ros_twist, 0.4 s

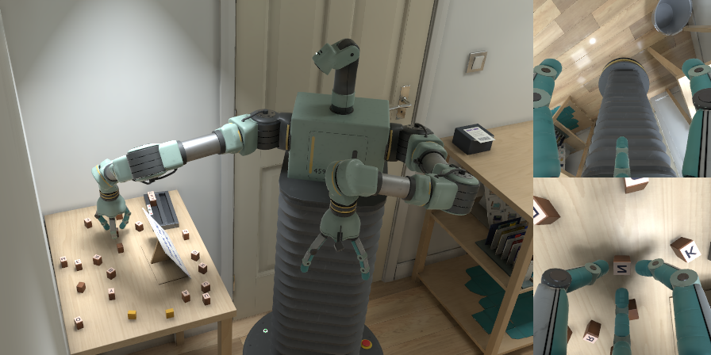R 99 -698 38, -11 -4 -99, 18 98 -6, 37, tips 0 -27 147, 23 13 147, -23 13 147. L 487 21 358, 0 0 -100, 50 -87 0, 142, tips 0 82 147, 71 -41 147, -71 -41 147. Base. Camera 1648 -18 1361, -82 -10 -56, -14 99 4

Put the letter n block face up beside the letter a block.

right_twist: {linear: {x: 0.001, y: -0.001, z: -0.015}, angular: {x: 0.00, y: 0.00, z: 0.00}}
right_gripper: {position: 0.037}
right_thumb: {thumb_x: 0.000, thumb_y: 0.000, thumb_z: 0.000}
right_index: {index_x: 0.000, index_y: 0.000, index_z: 0.000}
right_middle: {middle_x: 0.000, middle_y: 0.000, middle_z: 0.000}
left_twist: {linear: {x: 0.000, y: 0.000, z: 0.000}, angular: {x: 0.00, y: 0.00, z: 0.00}}
left_gripper: {position: 0.142}
left_thumb: {thumb_x: 0.000, thumb_y: 0.000, thumb_z: 0.000}
left_index: {index_x: 0.000, index_y: 0.000, index_z: 0.000}
left_middle: {middle_x: 0.000, middle_y: 0.000, middle_z: 0.000}
cmd_vel: {linear: {x: 0.000, y: 0.000}, angular: {z: 0.000}}
